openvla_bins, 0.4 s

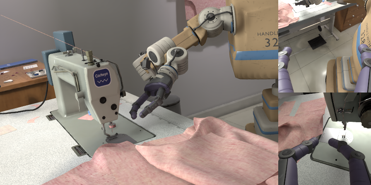R -1 58 903, -51 66 -56, -64 15 76, 18, tips 0 -20 146, 0 15 147. L 583 -257 990, -78 57 26, 9 -31 94, 126, tips 0 75 146, 0 -74 147. Camera 344, -15 -95 -26

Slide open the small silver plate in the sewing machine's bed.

124 139 115 153 165 125 7 128 137 127 128 122 127 128 128 128 128 128 128 255 128 128 128 128 128 128
